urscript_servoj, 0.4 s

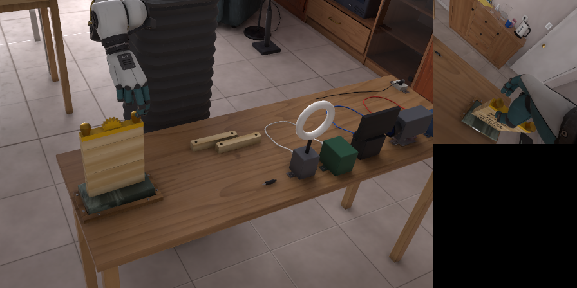R joints 32 18 95 22 -89 -4, 573 -324 288, 1 0 -100, 99 11 1, 43, tips 15 18 124, 24 76 125, 7 76 125, -10 40 66, -21 39 59. Torso joints 445. Base. Camera 1500 -618 968, -67 39 -63, 44 89 8
servoj([0.5604, 0.3171, 1.6590, 0.3786, -1.5536, -0.0645])
rq_move(141)
set_thumb([0.015, 0.018, 0.124])
set_index([0.024, 0.076, 0.125])
set_middle([0.007, 0.076, 0.125])
set_ring([-0.010, 0.040, 0.066])
set_little([-0.021, 0.039, 0.059])
set_torso([0.445])
set_base([0.000, 0.000, 0.0000])

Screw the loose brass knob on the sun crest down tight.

servoj([0.3286, 0.4021, 2.0599, 0.3568, -1.4878, 0.1744])
set_base([0.000, 0.000, -0.0002])
